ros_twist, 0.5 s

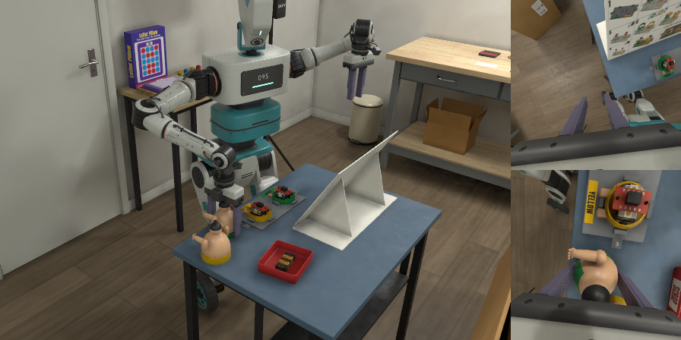R 459 -390 19, 0 0 -100, 96 27 0, 91. L 360 290 314, 0 0 -100, 6 -100 0, 42. Base. Camera 1621 -1161 979, -70 54 -47, 60 80 2

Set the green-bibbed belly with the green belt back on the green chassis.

right_twist: {linear: {x: -0.010, y: 0.077, z: 0.087}, angular: {x: 0.00, y: 0.00, z: 0.00}}
right_gripper: {position: 0.082}
left_twist: {linear: {x: 0.000, y: 0.000, z: 0.000}, angular: {x: 0.00, y: 0.00, z: 0.00}}
left_gripper: {position: 0.042}
cmd_vel: {linear: {x: 0.000, y: 0.000}, angular: {z: 0.000}}
